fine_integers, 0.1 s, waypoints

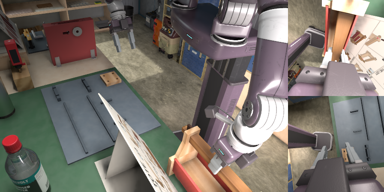R 384 -59 201, -12 49 -86, 97 24 0, 60. L 290 562 166, 4 -17 -98, 98 19 0, 27. Camera 594 810 656, -26 -73 -63, -95 30 4
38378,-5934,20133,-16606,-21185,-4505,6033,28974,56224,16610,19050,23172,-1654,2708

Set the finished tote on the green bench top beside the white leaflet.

38377,-5952,20139,-16518,-21248,-4580,6033,28952,56174,16933,18979,23318,-1640,5710
